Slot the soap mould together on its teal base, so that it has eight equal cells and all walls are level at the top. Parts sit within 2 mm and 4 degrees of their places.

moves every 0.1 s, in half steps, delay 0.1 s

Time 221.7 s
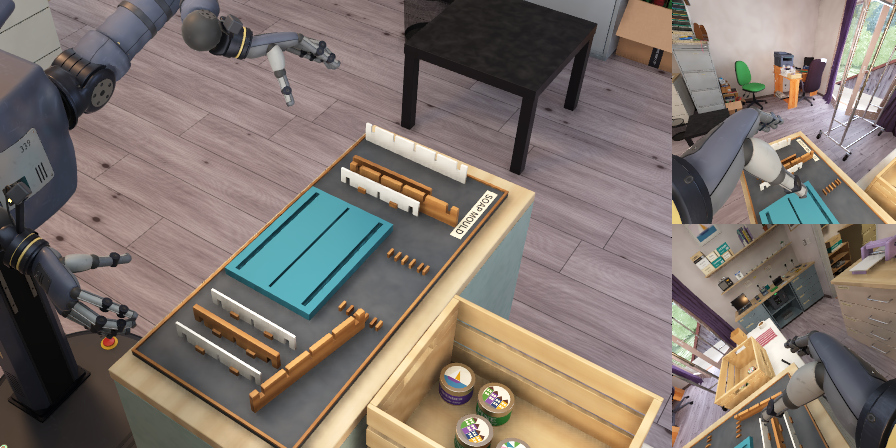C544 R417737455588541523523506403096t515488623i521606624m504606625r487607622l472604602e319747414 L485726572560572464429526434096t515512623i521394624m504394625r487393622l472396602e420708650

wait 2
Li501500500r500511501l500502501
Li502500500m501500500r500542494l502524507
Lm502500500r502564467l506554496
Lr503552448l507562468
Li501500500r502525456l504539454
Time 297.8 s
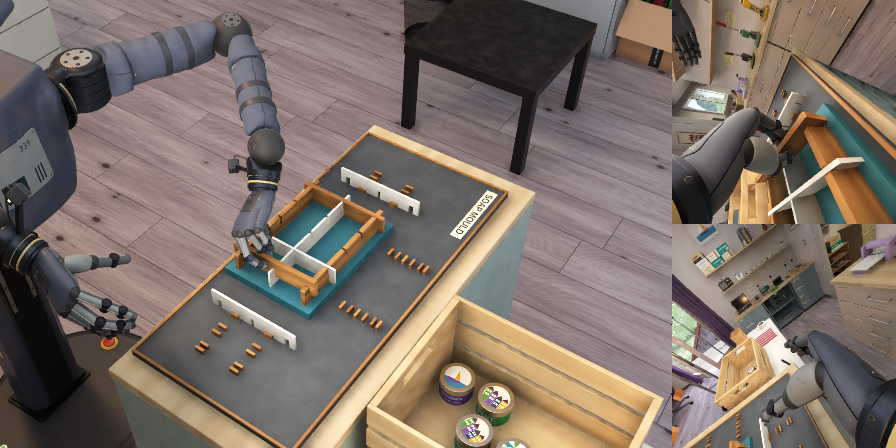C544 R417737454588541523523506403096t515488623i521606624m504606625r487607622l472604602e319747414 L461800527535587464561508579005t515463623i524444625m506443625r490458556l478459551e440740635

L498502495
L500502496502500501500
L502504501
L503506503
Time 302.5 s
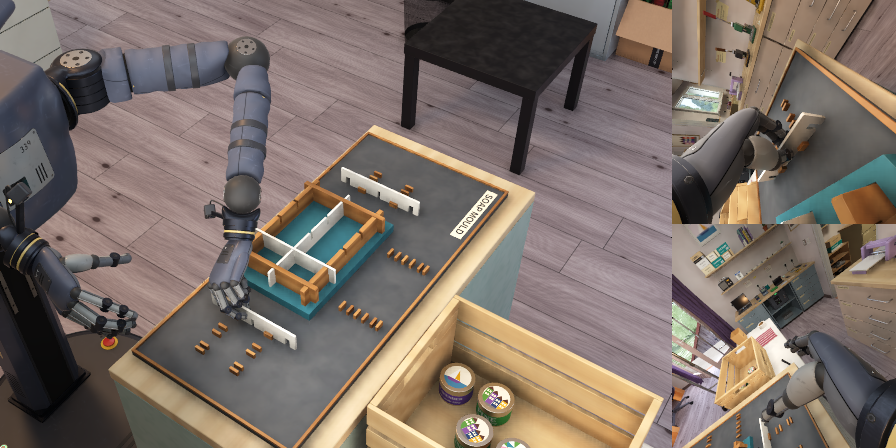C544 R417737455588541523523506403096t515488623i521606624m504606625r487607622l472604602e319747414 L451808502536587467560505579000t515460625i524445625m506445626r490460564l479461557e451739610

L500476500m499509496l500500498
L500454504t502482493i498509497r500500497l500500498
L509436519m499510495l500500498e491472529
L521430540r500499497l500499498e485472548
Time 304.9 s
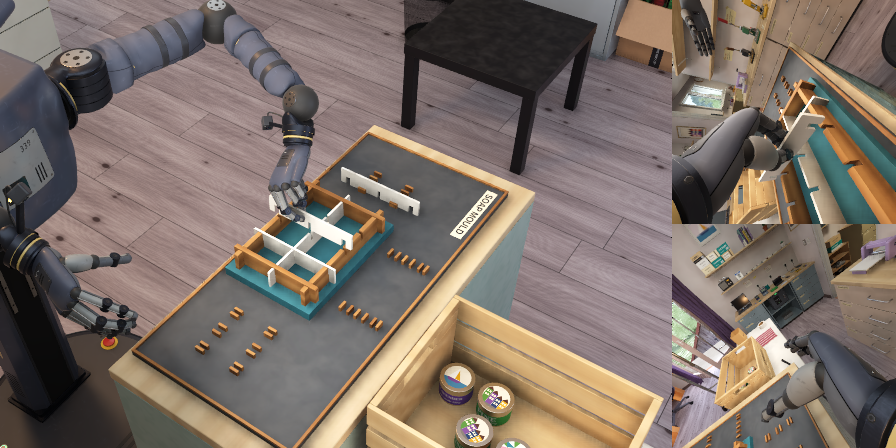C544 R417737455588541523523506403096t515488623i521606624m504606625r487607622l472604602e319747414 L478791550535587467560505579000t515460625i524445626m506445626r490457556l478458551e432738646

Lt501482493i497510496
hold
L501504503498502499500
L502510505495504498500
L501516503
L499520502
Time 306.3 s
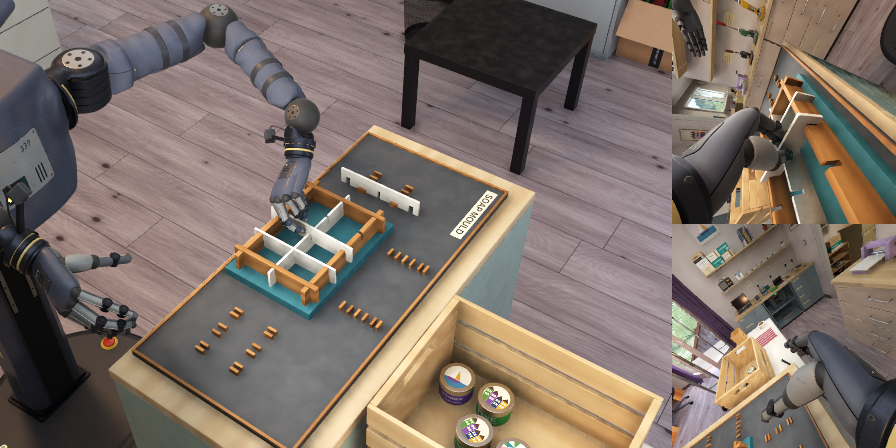C544 R417737455588541523523506403096t515488623i521606624m504606625r487607622l472604602e319747414 L478800550536586464562507578000t514460625i523445625m505445626r490457556l478458551e432740646

L503502503
L505502504499500497500
L505504504
L503504503497500497500
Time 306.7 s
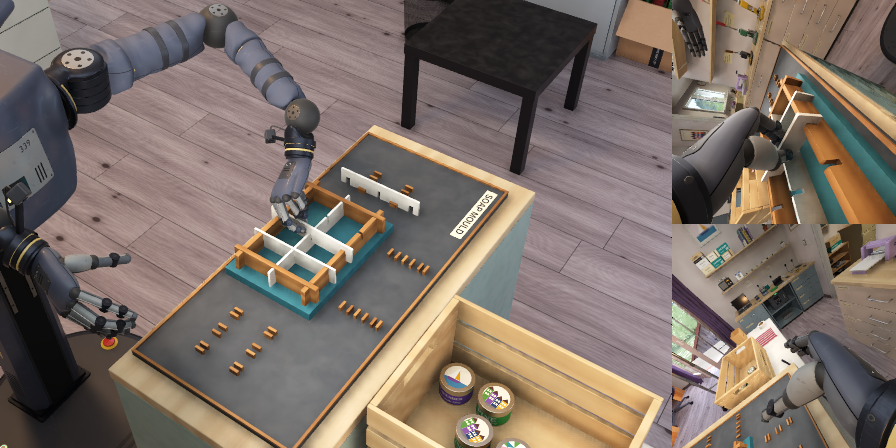C544 R417737455589541523523506403096t515488623i521606624m504606625r487607622l472604602e319747414 L478800551536586464562506578000t514460625i523445625m505445626r490457556l478458551e432740646

L500504500
L495506496499500497500
L495506498499500497500
L496506500
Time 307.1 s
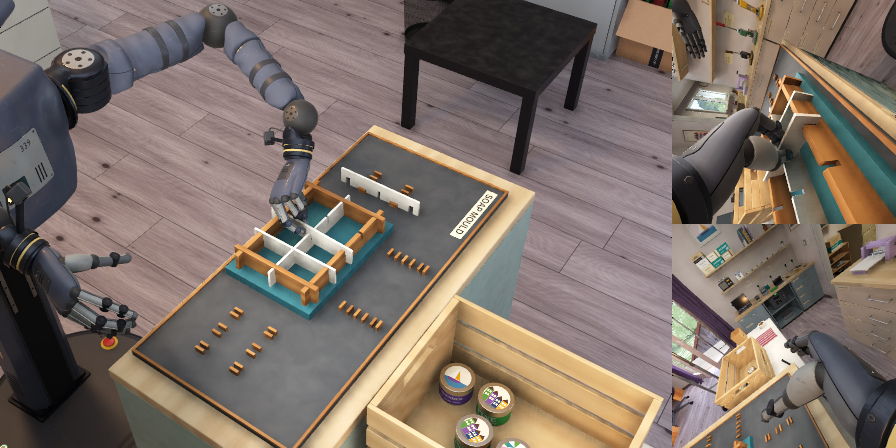C544 R417737455588541523523506403096t515488623i521606624m504606625r487607622l472604602e319747414 L478800550538585463562506578000t513460625i523446625m505446626r490457556l478458551e432741646

L499506502
L502510505e502494501
L500520504
L498528504500500500500
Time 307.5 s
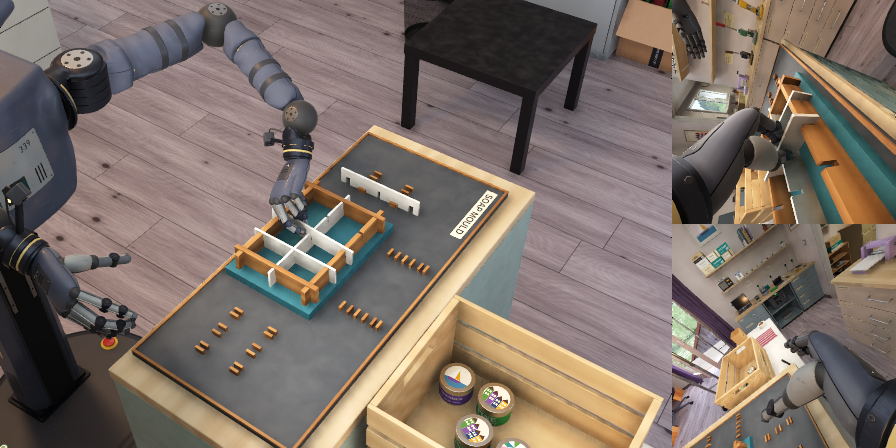C544 R417737455589541523523506403096t515488623i521606624m504606625r487607622l472604602e319747414 L478801550539584462562506578000t513460625i523446625m505445626r490457556l478458551e431740646

L499520502
hold
hold
L502504501
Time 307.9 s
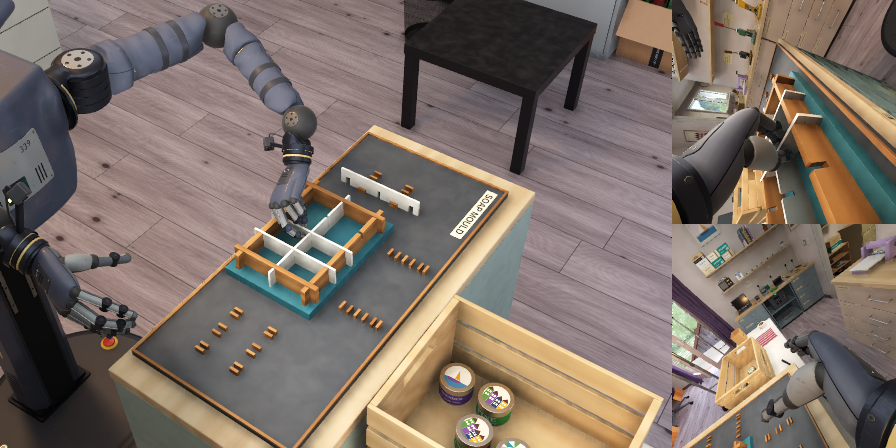C544 R417737455589541523523506403096t515488623i521606624m504606625r487607622l472604602e319747414 L478804551539584462562506578000t513460625i523445625m505446626r490457556l478458551e432741646

Lt502486495i499507497m500507497
L500502500t501495499i500502499m500502499
L498500499t500501500i500499500m500499500
Lt500502500i500498500m500498500
Lt500503500i500497500m500497500
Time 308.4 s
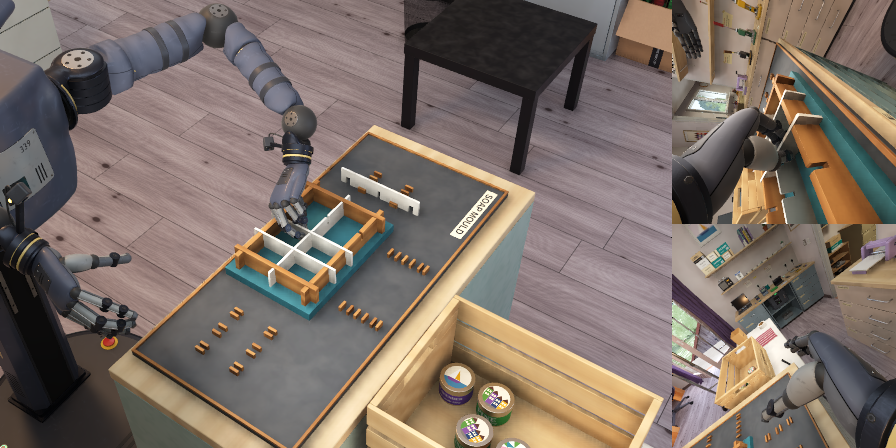C544 R417737455588541523523506403096t515488623i521606624m504606625r487607622l472604602e319747414 L478804551539584462562506578003t513462625i523444625m505444626r490457556l478458551e432741646

Lt500504500i500496500m500496500
Lt501505500i500496500r500500503l501502503
Lt502503499i500498500r500501504l500501503
Lt502500499i500501500m501500499r500502507l501502505
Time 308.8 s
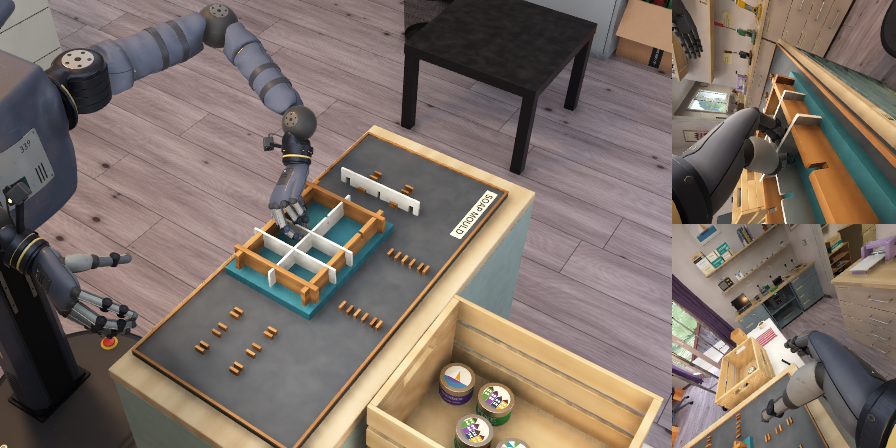C544 R417737455588541523523506403096t515488623i521606624m504606625r487607622l472604602e319747414 L477804551538584463562506578011t513466625i523440625m506440626r490458557l478459552e432741646

L500484500t501502499i500498500m501497499r500501504l500501503
L500464500t500502500r500499504
L503438503r500500502l500500502
L508416510r500500502
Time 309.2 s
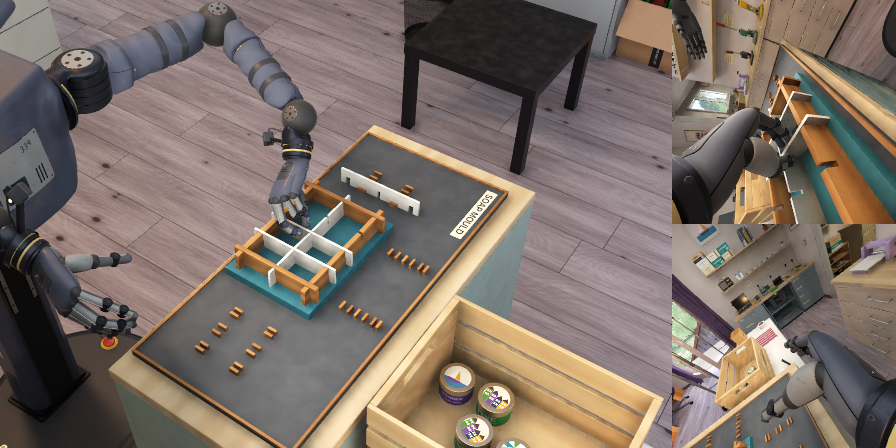C544 R417737455588541523523506403096t515488623i521606624m504606625r487607622l472604602e319747414 L478799551538584463562506578015t515468624i523438625m506438625r490459563l478460556e431740647

L525418527
L544434548502498501500r500500501l501500502
L557464563r500501501
L566496572501500503500
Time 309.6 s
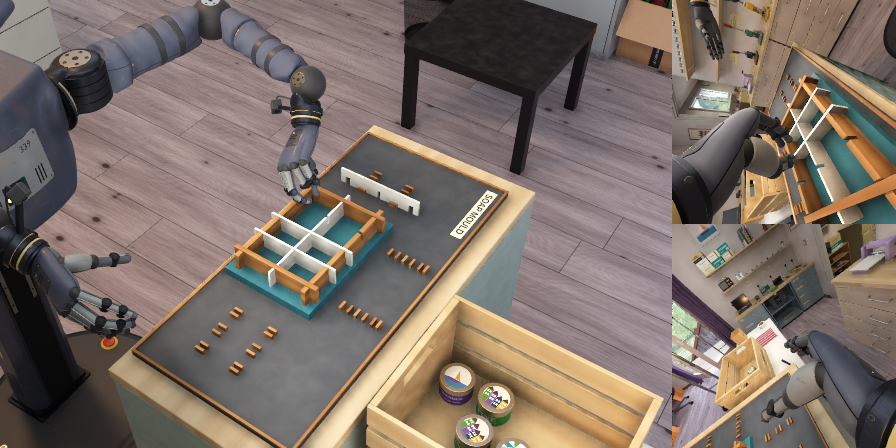C544 R417737455588541523523506403096t515488623i521606624m504606625r487607622l472604602e319747414 L484783558539585463562506579016t514469624i523438625m507437625r490459565l478460558e429738649

L567520574503500503500r500501501
L566530573e515500487
L566536572502498501500e519500482
L565538571e525504474
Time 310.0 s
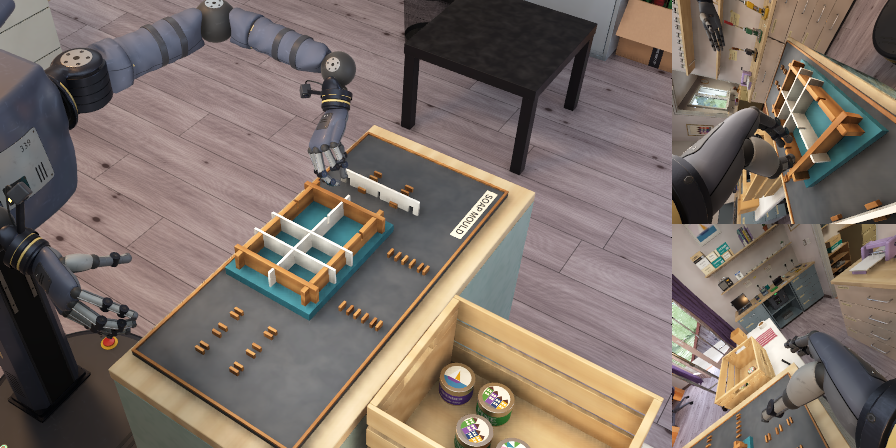C544 R417737455588541523523506403096t515488623i521606624m504606625r487607622l472604602e319747414 L499787574537586464561507579016t514469624i523438625m507437625r490460566l479460559e431738647

L562540567502498501500
L559540564504498502500
L546536549
L528528530
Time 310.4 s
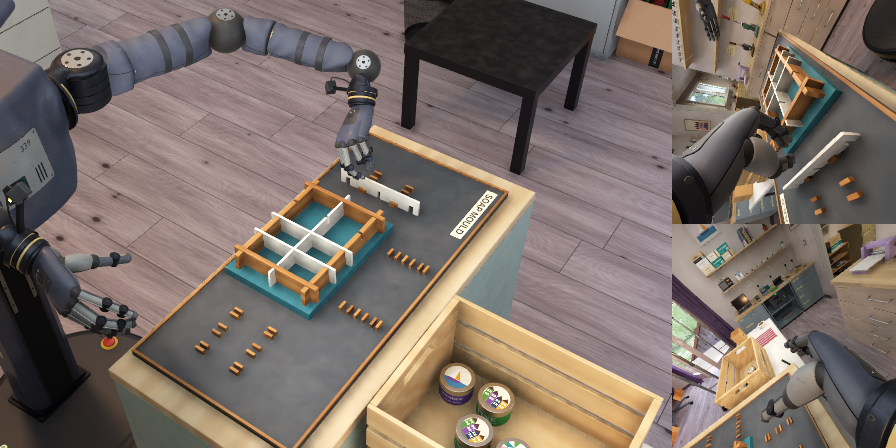C544 R417737455588541523523506403096t515488623i521606624m504606625r487607622l472604602e319747414 L512796589536587465561507579016t514469624i523438625m506437625r490460566l479460559e437740640

L511518514
L502506505
hold
hold
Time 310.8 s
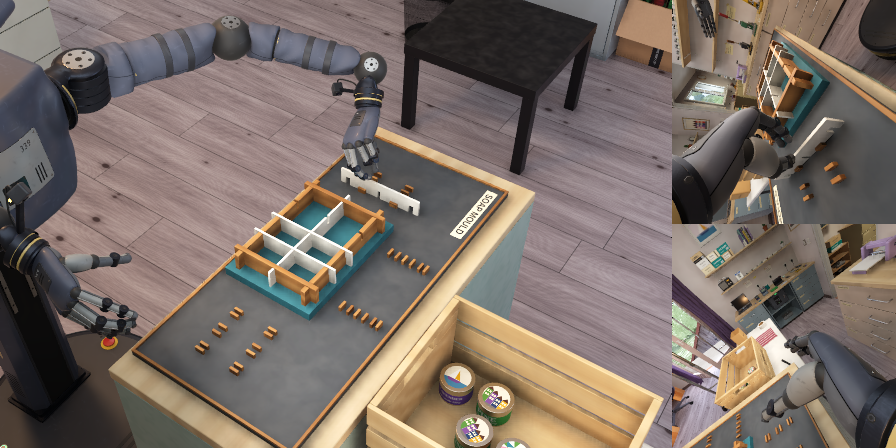C544 R417737455588541523523506403096t515488623i521606624m504606625r487607622l472604602e319747414 L514799592536587466560506579016t514469624i523438625m507437625r490460566l479460559e439742636

L502520501
L502538501e501524492
L502544501501500498500
L501538503t501496500i500504500m500504500
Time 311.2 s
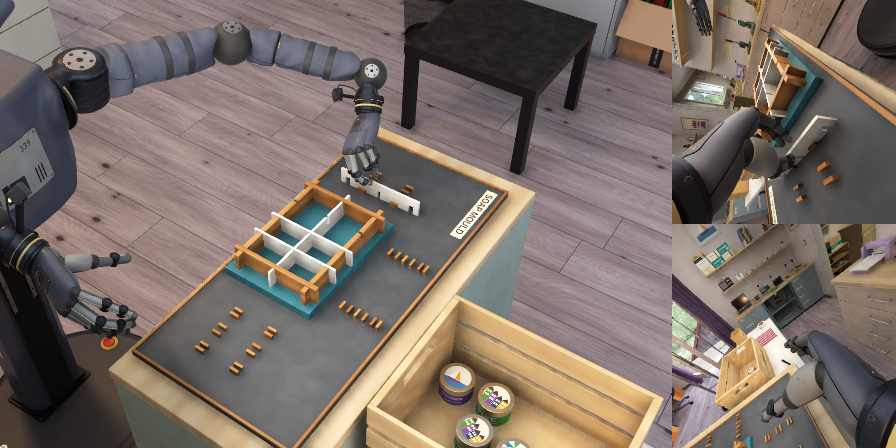C544 R417737455588541523523506403096t515488623i521606624m504606625r487607622l472604602e319747414 L515803592537587466560506579016t514469624i523438625m506437625r490460566l479460559e440745635

L500522500i500505500
L499508497t500496500i500505500m500504500
Lt500496500i500505500m500505500
L500500500t500496500i500505500
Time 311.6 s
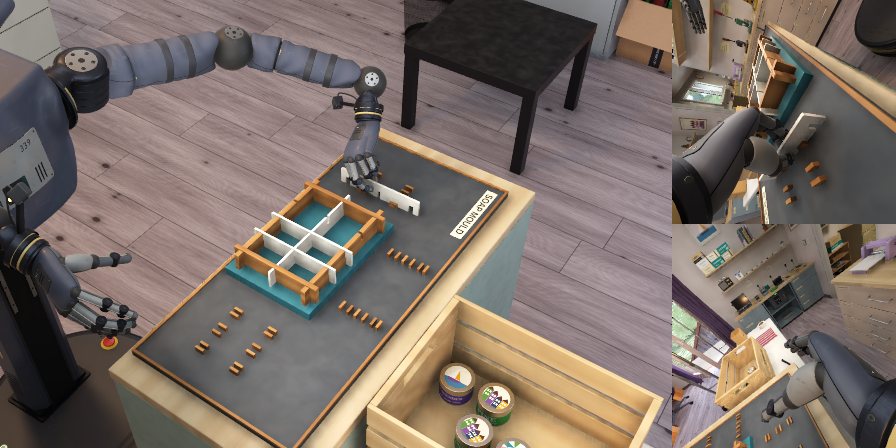C544 R417737455588541523523506403096t515488623i521606624m504606625r487607622l472604602e319747414 L515808592537586466560505580008t515465624i523443625m507441625r490460566l479460559e440747634

Lt500496500i500505500m500505500
Lt500498500i500501500m500505500
Lt500498499i500503499m500501499
Lt501491497i499506498m499503498r500499498l500500499
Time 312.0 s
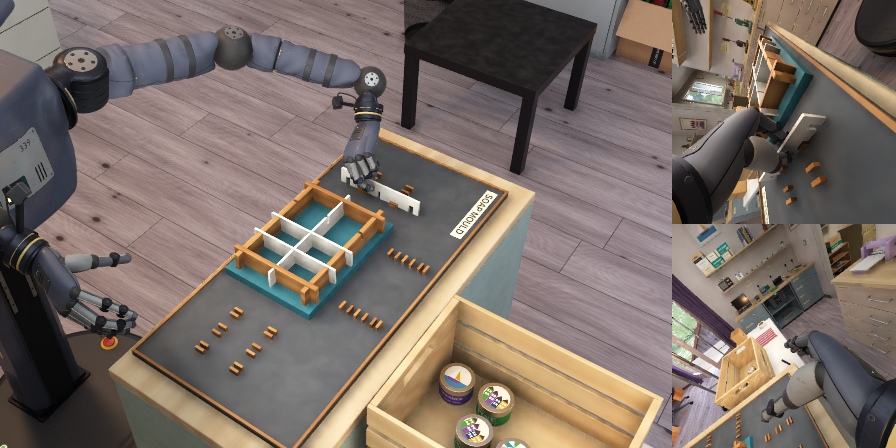C544 R417737455588541523523506403096t515488623i521606624m504606625r487607622l472604602e319747414 L515808592537586466560505580003t515463625i524445626m507446626r490460566l479460559e440747634

Lt502484494i498509497m499505497r500500497l500500497
Lt502483493i497509496m499507496
Lt502483494i497510496m500508496r500500497
Lr500500497l501499498
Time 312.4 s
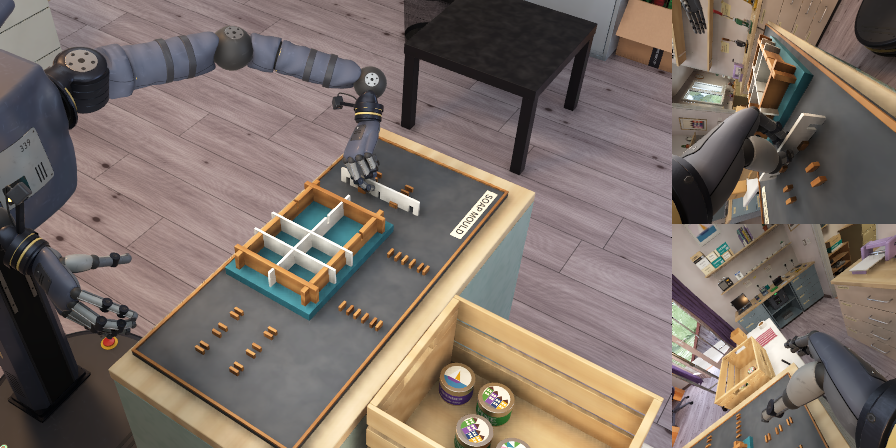C544 R417737455588541523523506403096t515488623i521606624m504606625r487607622l472604602e319747414 L515808592537586466560505580000t515461624i523446626m506446625r490460563l478460557e440747634

L499500502t502484494l501499498
Lr500500497l501499498
hold
Lr500499497l500500498
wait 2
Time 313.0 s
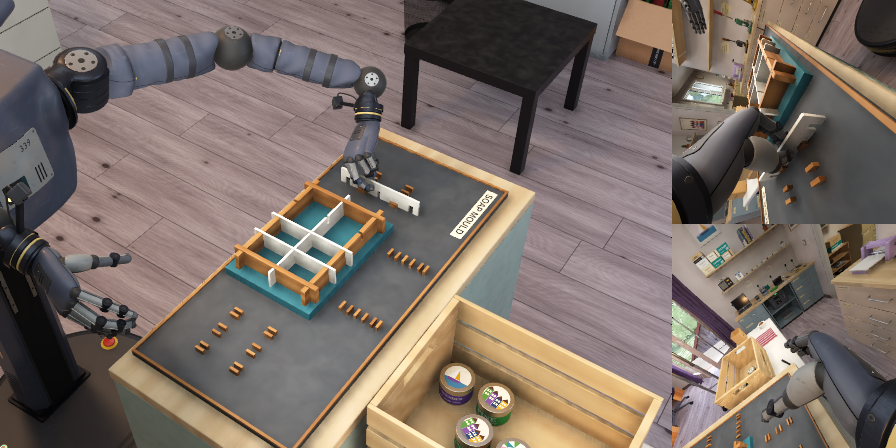C544 R417737455588541523523506403096t515488623i521606624m504606625r487607622l472604602e319747414 L515808592537586466560505580000t515461624i523446626m507446625r490459558l479459553e440747634

L501478503r500499498l500499498
L498454499
L487432485
L470424469r499498499
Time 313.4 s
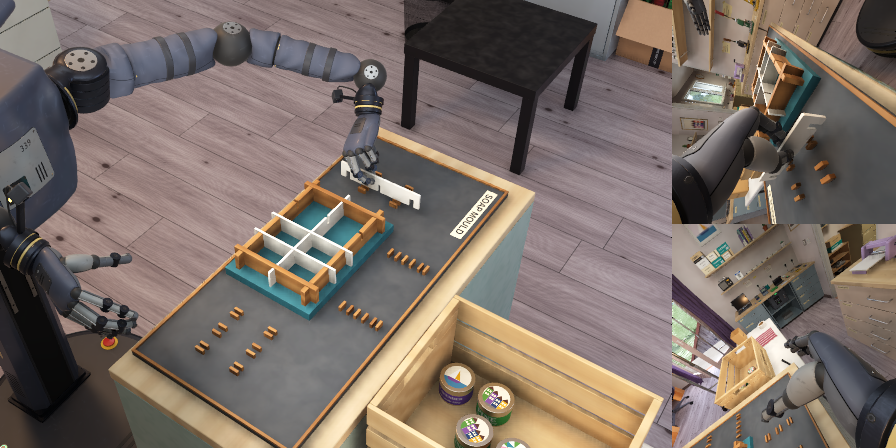C544 R417737455588541523523506403096t515488623i521606624m504606625r487607622l472604602e319747414 L514802591537586466560505580000t515461624i523446626m507446625r490458556l478458551e439745636

L450436449
L434454433
L427470423
L425482422499502502500
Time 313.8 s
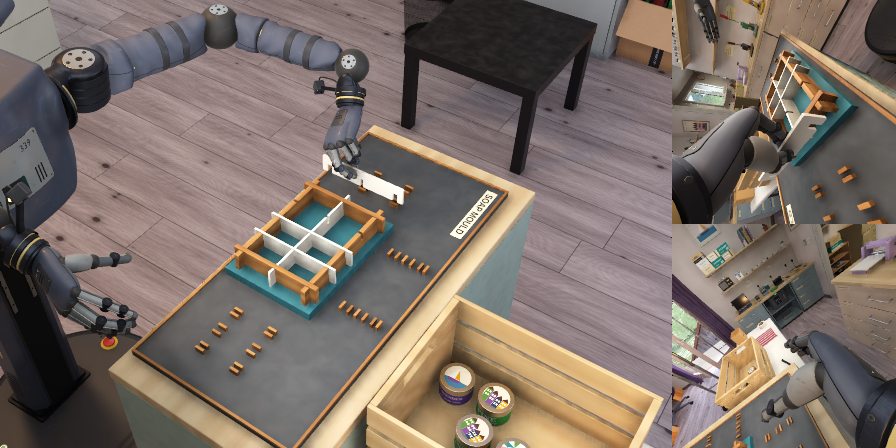C544 R417737455588541523523506403096t515488623i521606624m504606625r487607622l472604602e319747414 L503790580538586467560505580000t515461624i523446626m507446625r490457556l478458551e433741645

L427492423
L435500431
L453510453
L474518475
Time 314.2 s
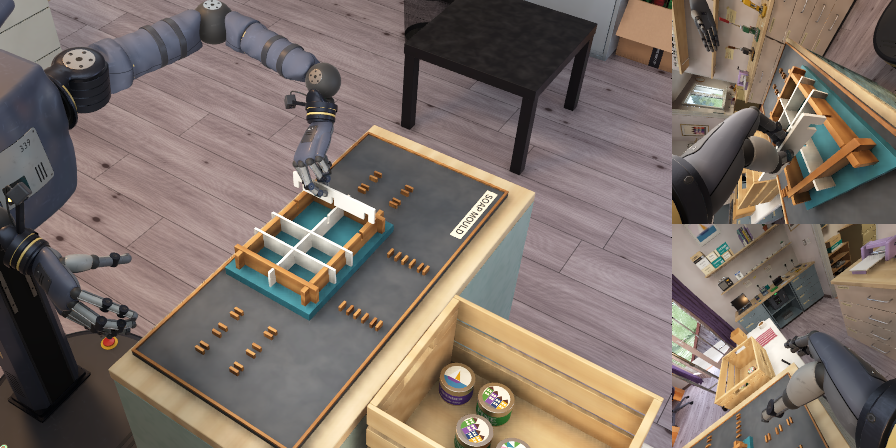C544 R417737455588541523523506403096t515488623i521606624m504606625r487607622l472604602e319747414 L488789564537587466561505579000t515461624i523446626m507446625r490457556l478458551e429740649

L489516491
hold
hold
hold
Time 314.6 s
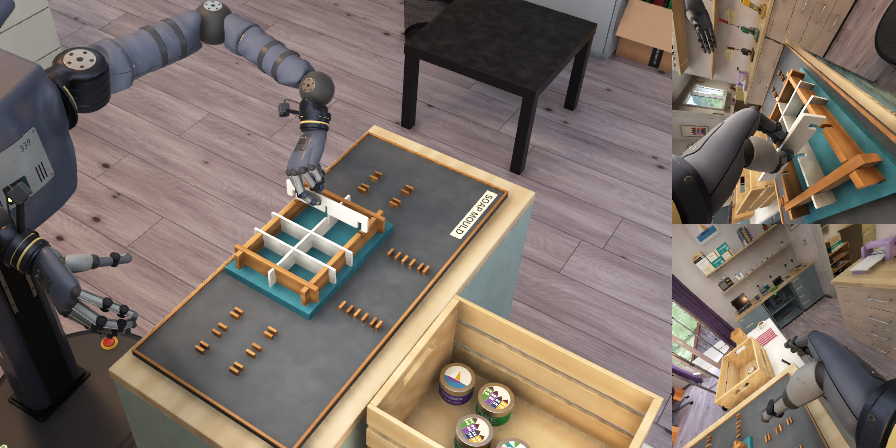C544 R417737455588541523523506403096t515488623i521606624m504606625r487607622l472604602e319747414 L486791562537587466561505579000t515461624i523446626m507446625r490457556l478458551e429740649

L501504498
L502510496499500497500
L502516496
L500518500
L500522500
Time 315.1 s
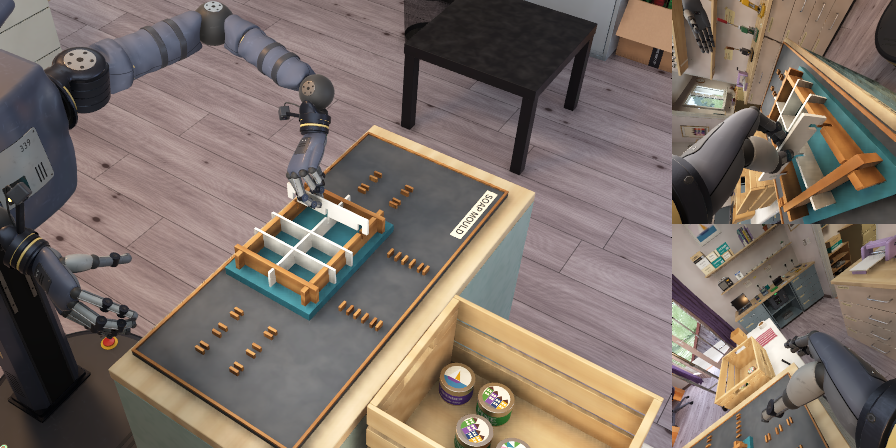C544 R417737455588541523523506403096t515488623i521606624m504606625r487607622l472604602e319747414 L486793562537586466561505579000t515461624i523446626m507446625r490457556l478458551e429741649

L500524500
L498524499
L500522500e503498499
L500514500
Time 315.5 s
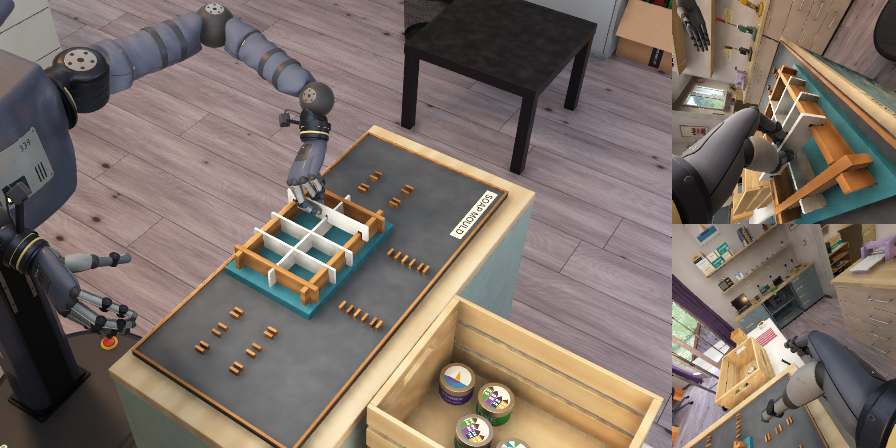C544 R417737455588541523523506403096t515488623i521606624m504606625r487607622l472604602e319747414 L486798562538586466561505579000t515461624i523446626m507446625r490457556l478458551e430742648

hold
hold
hold
L501500503502500501500
